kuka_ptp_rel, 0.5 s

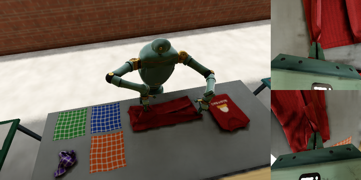R joints 123 53 -109 121 -127 88 -44, 527 -225 933, 37 0 -93, 93 -2 37, 4. L joints 80 46 -62 89 105 -97 -47, 616 253 859, 23 -22 -95, -88 37 -30, 4. Torso joints 222. Base. Camera 1097 -378 1955, -62 8 -78, 18 98 -4

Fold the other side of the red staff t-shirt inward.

R: PTP_REL {A1 -6.84, A2 2.28, A3 -3.47, A4 7.60, A5 -10.51, A6 -3.08, A7 9.59}
R: GRIP(5.6)
L: PTP_REL {A1 -6.73, A2 2.72, A3 3.43, A4 3.82, A5 -4.92, A6 7.75, A7 -19.27}
L: GRIP(5.3)
